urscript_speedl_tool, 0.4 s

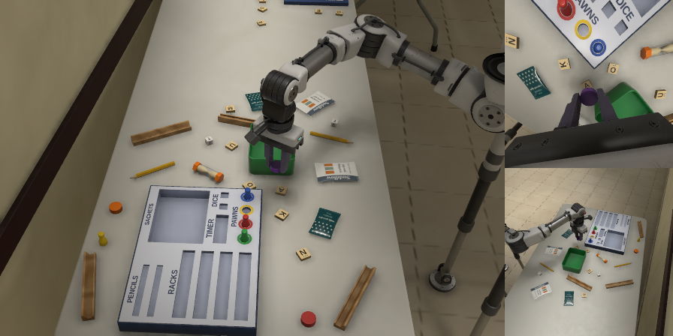R 64 953 1021, 0 100 -1, -85 1 53, 30. Base. Camera 1056, 0 69 73, 100 -1 0

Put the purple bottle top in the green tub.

speedl(in_tool([-0.154, 0.114, 0.024, 0.00, 0.00, -0.25]), a=5)
rq_move(190)
set_base([0.000, 0.000, 0.000])
